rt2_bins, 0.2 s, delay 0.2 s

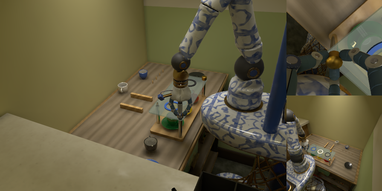R 292 158 164, 0 0 -100, 31 -95 0, 20, tips 0 -19 145, 16 8 145, -15 9 145. Base. Camera -21 1014 839, 42 -74 -53, -89 -46 -7

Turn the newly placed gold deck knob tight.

0 128 128 128 127 127 82 214 128 125 130 132 130 130 124 131 130 128 128 128
